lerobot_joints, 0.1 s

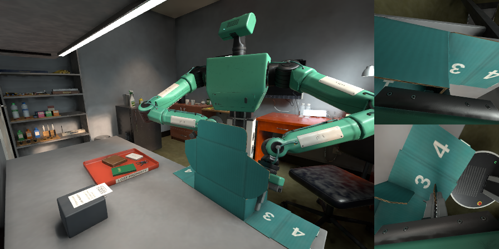R joints 61 21 -95 111 59 -92 -18, 412 -28 44, 2 -9 -100, -94 -35 1, 2. L joints 56 51 -91 111 36 -55 56, 551 205 21, 44 -16 -88, 33 94 0, 3. Torso joints 689. Base. Camera 1099 256 429, -84 -48 -23, -49 87 -2
{"right_j1.pos": 61.4, "right_j2.pos": 21.4, "right_j3.pos": -94.5, "right_j4.pos": 111.4, "right_j5.pos": 58.7, "right_j6.pos": -91.8, "right_j7.pos": -18.3, "right_grip.pos": 2, "left_j1.pos": 56.3, "left_j2.pos": 51.1, "left_j3.pos": -90.6, "left_j4.pos": 111.1, "left_j5.pos": 35.9, "left_j6.pos": -55.2, "left_j7.pos": 55.8, "left_grip.pos": 2, "t1.pos": 688.8, "forward.pos": 0.0, "left.pos": 0.0, "turn_left.pos": 0.0}

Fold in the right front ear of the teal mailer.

{"right_j1.pos": 64.0, "right_j2.pos": 20.4, "right_j3.pos": -97.5, "right_j4.pos": 109.9, "right_j5.pos": 58.2, "right_j6.pos": -88.7, "right_j7.pos": -33.8, "right_grip.pos": 38, "left_j1.pos": 55.2, "left_j2.pos": 51.1, "left_j3.pos": -90.6, "left_j4.pos": 110.7, "left_j5.pos": 33.7, "left_j6.pos": -54.3, "left_j7.pos": 57.2, "left_grip.pos": 0, "t1.pos": 687.5, "forward.pos": 0.1, "left.pos": 0.1, "turn_left.pos": 0.0}
